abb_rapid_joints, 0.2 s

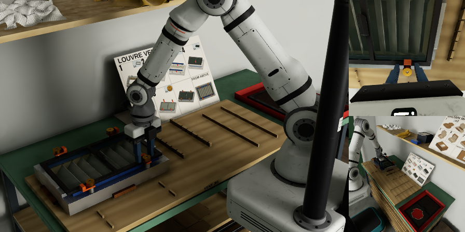R joints -29 33 116 0 30 27, 473 231 98, 1 0 -100, 5 -100 0, 40. Torso joints 586. Camera -490 947 886, 66 -58 -48, -66 -75 -1
MoveAbsJ [-29.4,33.2,116.2,-0.4,30.4,26.6], vmax, fine, tool0;
g_MoveTo 40.2;
Set_torso [586.4];

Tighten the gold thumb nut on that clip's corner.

MoveAbsJ [-29.9,31.8,118.4,-0.2,29.5,5.1], vmax, fine, tool0;
